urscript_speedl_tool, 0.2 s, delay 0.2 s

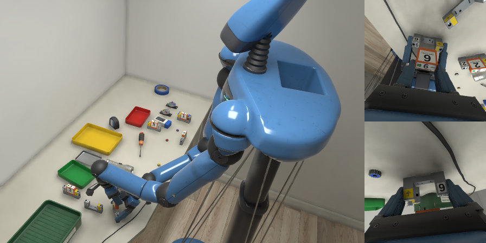R -155 1321 990, -63 74 -23, 34 0 -94, 89. L -149 1233 992, 31 94 12, -35 0 94, 45. Base. Camera 2158, 7 60 79, 99 -12 0

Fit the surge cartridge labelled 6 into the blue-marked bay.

speedl(in_tool([0.000, 0.003, -0.001, 0.00, 0.00, 0.00]), a=5) # right
rq_move(0) # right
speedl(in_tool([0.000, 0.000, 0.000, 0.00, 0.00, 0.00]), a=5) # left
rq_move(159) # left
set_base([0.000, 0.000, 0.00])
